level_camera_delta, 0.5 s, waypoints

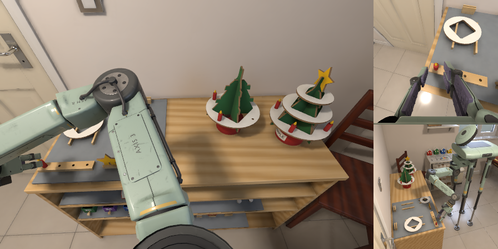R -506 491 309, -19 76 62, 95 -1 30, 36. Base. Head -3 46. Camera 595, 0 72 70, 100 0 0

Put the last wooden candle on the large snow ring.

R491550531499500501500 B500500500
